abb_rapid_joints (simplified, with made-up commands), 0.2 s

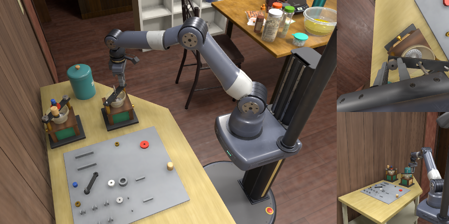R joints 37 51 48 0 81 163, 535 -356 177, 0 0 -100, 34 94 0, 24. Torso joints 590. Base. Camera 645 656 977, -22 -67 -71, -95 33 -1
MoveAbsJ [36.8,51.2,47.5,-0.2,81.4,163.1], v10, fine, tool0;
g_MoveTo 24.2;
Set_torso [590.4];
Set_base [0.0,0.0,0.0];

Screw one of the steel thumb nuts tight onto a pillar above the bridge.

MoveAbsJ [36.7,51.0,47.9,-0.1,80.8,162.8], v10, fine, tool0;
g_MoveTo 34.4;
